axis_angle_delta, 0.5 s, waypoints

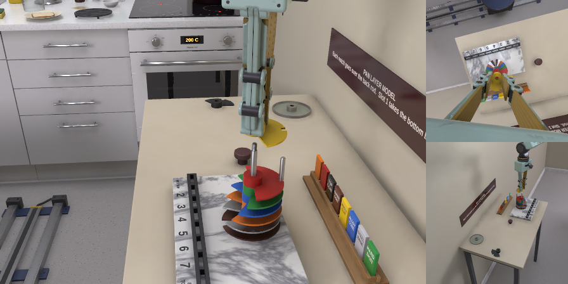R 864 -187 1104, -1 2 -100, 32 95 1, 28. Base. Camera 779 -788 1377, 3 88 -47, 100 -4 0

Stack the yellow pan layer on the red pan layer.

position: 0.2 -0.1 -1.0; rotation: -0.93 -0.35 0.13 1.1; gripper: 1.8
base: 0.0 0.0 0.0
